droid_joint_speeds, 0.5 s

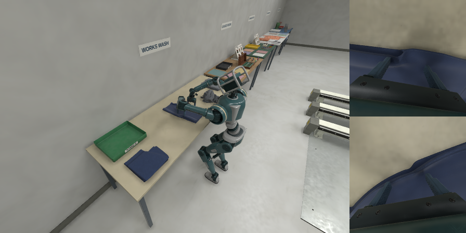R joints 103 11 -125 72 -65 65 -43, 537 -69 40, -1 0 -100, -100 -8 1, 90. L joints 101 27 -117 83 -77 70 -34, 522 148 41, -1 1 -100, 100 8 -1, 89. Torso joints 333. Base. Camera -383 1203 1110, 54 -56 -62, -73 -68 -2

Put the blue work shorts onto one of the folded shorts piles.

[-0.04, 0.00, -0.02, 0.01, -0.04, -0.06, 0.03, 0.18, -0.03, -0.03, -0.04, -0.02, 0.00, -0.06, 0.01, 0.19, 0.000, 0.000, 0.000, 0.000]
